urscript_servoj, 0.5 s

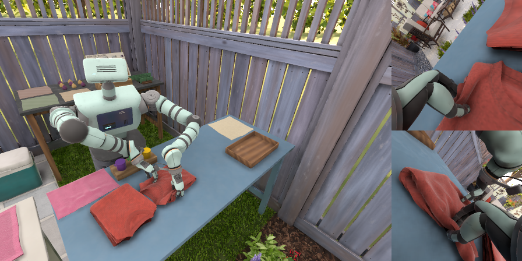R joints 122 26 -117 120 50 -73 146, 460 54 18, 17 8 -98, 89 41 18, 17, tips 13 25 104, 18 56 106, 3 54 105. L joints 82 46 -66 92 82 -91 92, 606 112 18, -20 0 -98, -98 0 20, 21, tips 13 -14 104, 18 -46 106, 3 -48 106. Torso joints 140. Base. Camera 1154 -206 775, -68 51 -53, 58 81 4
servoj([2.1303, 0.4539, -2.0412, 2.0892, 0.8661, -1.2776, 2.5546]) # right
rq_move(200) # right
set_thumb([0.013, 0.025, 0.104]) # right
set_index([0.018, 0.056, 0.106]) # right
set_middle([0.003, 0.054, 0.105]) # right
servoj([1.4314, 0.8103, -1.1492, 1.6032, 1.4285, -1.5810, 1.6014]) # left
rq_move(190) # left
set_thumb([0.013, -0.014, 0.104]) # left
set_index([0.018, -0.046, 0.106]) # left
set_middle([0.003, -0.048, 0.106]) # left
set_torso([0.140])
set_base([0.000, 0.000, 0.0000])

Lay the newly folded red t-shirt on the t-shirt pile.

servoj([2.1143, 0.4514, -2.0400, 2.0724, 0.8413, -1.2831, 2.5594]) # right
rq_move(255) # right
set_thumb([0.013, 0.032, 0.105]) # right
set_index([0.017, 0.045, 0.105]) # right
set_middle([0.003, 0.044, 0.106]) # right
servoj([1.4344, 0.8127, -1.1544, 1.6126, 1.4549, -1.6029, 1.6212]) # left
rq_move(223) # left
set_thumb([0.013, -0.019, 0.104]) # left
set_index([0.017, -0.039, 0.105]) # left
set_middle([0.003, -0.042, 0.105]) # left
